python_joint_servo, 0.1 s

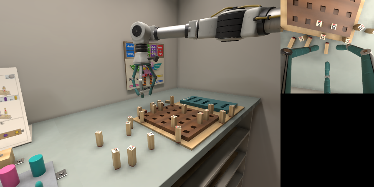R joints 103 15 -96 43 -82 93 132, 722 -71 103, -1 0 -100, 24 97 0, 56, tips 0 -33 199, 30 18 200, -30 17 200. Torso joints 286. Base. Camera 183 303 258, 81 -53 -23, -56 -83 -5
arm.servo_j([1.801, 0.256, -1.669, 0.758, -1.434, 1.629, 2.311])
arm.gripper.move(0.056)
arm.move_thumb(0.000, -0.033, 0.199)
arm.move_index(0.030, 0.018, 0.200)
arm.move_middle(-0.030, 0.017, 0.200)
torso.move(0.286)
base.move(0.000, 0.000, 0.000)

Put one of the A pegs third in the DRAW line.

arm.servo_j([1.791, 0.204, -1.675, 0.651, -1.439, 1.625, 2.300])
arm.gripper.move(0.038)
arm.move_thumb(0.000, -0.029, 0.199)
arm.move_index(0.027, 0.016, 0.200)
arm.move_middle(-0.027, 0.015, 0.200)
